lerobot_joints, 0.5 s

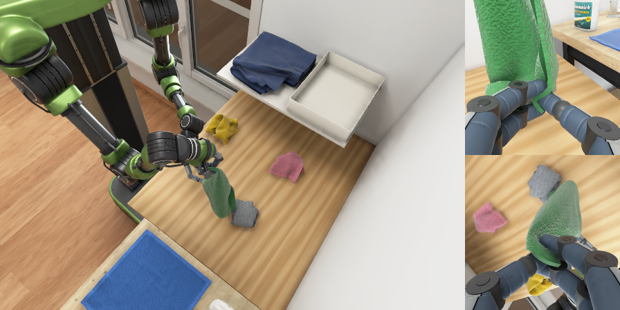R joints -9 31 121 45 -103 156, 563 -37 406, 16 28 -95, -43 -85 -32, 0, tips 0 1 142, 12 5 148, -12 -5 144. L joints -25 -20 118 49 -45 37, 492 -14 186, 92 -29 -27, -36 -91 -23, 0, tips 0 5 145, 12 -5 147, -12 -3 146. Torso joints 672. Base. Camera 870 -376 1241, -30 43 -85, 77 64 5
{"right_j1.pos": -8.5, "right_j2.pos": 30.9, "right_j3.pos": 120.9, "right_j4.pos": 45.0, "right_j5.pos": -102.8, "right_j6.pos": 156.0, "right_grip.pos": 0, "right_thumb_x.pos": 0.0, "right_thumb_y.pos": 0.7, "right_thumb_z.pos": 142.2, "right_index_x.pos": 11.5, "right_index_y.pos": 5.5, "right_index_z.pos": 147.6, "right_middle_x.pos": -11.5, "right_middle_y.pos": -4.6, "right_middle_z.pos": 143.9, "left_j1.pos": -24.6, "left_j2.pos": -19.6, "left_j3.pos": 118.5, "left_j4.pos": 48.6, "left_j5.pos": -45.4, "left_j6.pos": 37.4, "left_grip.pos": 0, "left_thumb_x.pos": 0.0, "left_thumb_y.pos": 4.6, "left_thumb_z.pos": 145.3, "left_index_x.pos": 11.5, "left_index_y.pos": -4.9, "left_index_z.pos": 147.0, "left_middle_x.pos": -11.5, "left_middle_y.pos": -3.3, "left_middle_z.pos": 146.5, "t1.pos": 672.4, "forward.pos": 0.0, "left.pos": 0.0, "turn_left.pos": 0.0}

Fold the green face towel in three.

{"right_j1.pos": -3.8, "right_j2.pos": 26.2, "right_j3.pos": 122.7, "right_j4.pos": 55.9, "right_j5.pos": -96.3, "right_j6.pos": 152.8, "right_grip.pos": 0, "right_thumb_x.pos": 0.0, "right_thumb_y.pos": 24.0, "right_thumb_z.pos": 125.7, "right_index_x.pos": 11.5, "right_index_y.pos": -21.1, "right_index_z.pos": 132.1, "right_middle_x.pos": -11.5, "right_middle_y.pos": -23.1, "right_middle_z.pos": 132.0, "left_j1.pos": -16.6, "left_j2.pos": -23.1, "left_j3.pos": 128.2, "left_j4.pos": 33.7, "left_j5.pos": -58.4, "left_j6.pos": 34.5, "left_grip.pos": 0, "left_thumb_x.pos": 0.0, "left_thumb_y.pos": -25.9, "left_thumb_z.pos": 123.9, "left_index_x.pos": 11.5, "left_index_y.pos": 20.5, "left_index_z.pos": 132.0, "left_middle_x.pos": -11.5, "left_middle_y.pos": 20.4, "left_middle_z.pos": 132.7, "t1.pos": 672.4, "forward.pos": 0.1, "left.pos": 0.1, "turn_left.pos": 0.0}
